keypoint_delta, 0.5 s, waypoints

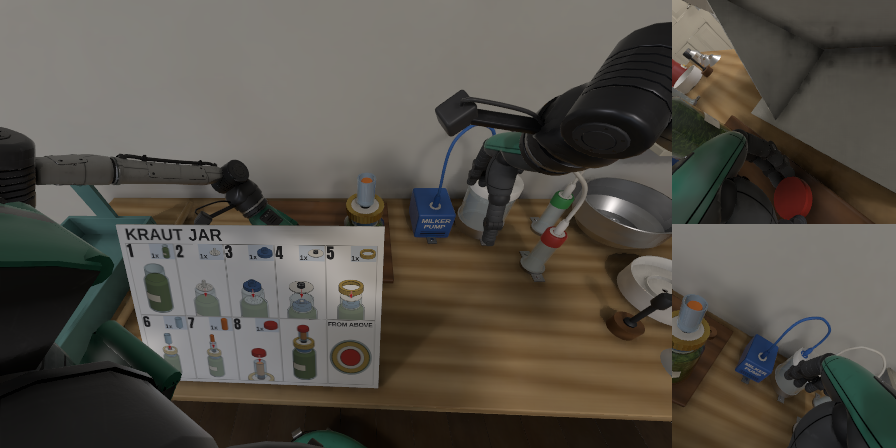R 196 275 297, 1 100 1, 19 -1 98, 96, tips 15 -12 123, 21 106 124, 4 106 125, -13 107 121, -28 104 102. L -145 538 408, -1 100 0, -87 -1 49, 35, tips 15 -20 124, 24 -70 126, 6 -70 125, -10 -41 57, -22 -41 51. Base. Head 30 42. Camera 577, -2 72 70, 100 3 0

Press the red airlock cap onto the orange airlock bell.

R500500500t500499500m500499500l501499500 L502403499512501492488500510t501481496i499510498m499508498r500498499l500500500 B500500500
